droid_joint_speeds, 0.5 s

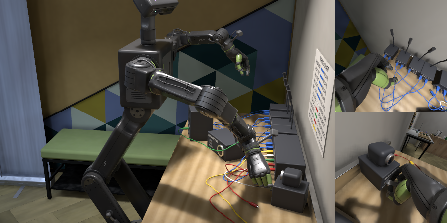R joints 84 27 -127 87 -135 84 -10, 553 -269 31, 41 -7 -91, 12 -99 12, 4, tips 17 34 106, 18 61 109, 7 45 63, -10 43 55, -23 42 50. L joints 88 96 -77 126 -107 70 -81, 418 390 292, 29 -47 -83, -60 -77 23, 13, tips 15 -27 124, 15 -67 125, 7 -43 74, -10 -40 66, -21 -39 60. Torso joints 462. Base. Camera 454 -1557 794, -21 91 -35, 98 22 0

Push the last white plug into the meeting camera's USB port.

[0.01, 0.03, 0.01, 0.03, -0.01, -0.03, 0.01, 1.00, 0.000, 0.000, 0.000, 0.000, 0.000, 0.000, 0.000, 0.000, 0.000, 0.000, 0.000, 0.000, 0.000, 0.000, 0.000, 0.00, 0.00, 0.00, 0.00, 0.00, 0.00, 0.00, 0.86, 0.000, 0.000, 0.000, 0.000, 0.000, 0.000, 0.000, 0.000, 0.000, 0.000, 0.000, 0.000, 0.000, 0.000, 0.000, 0.000, 0.000, 0.000, 0.000]
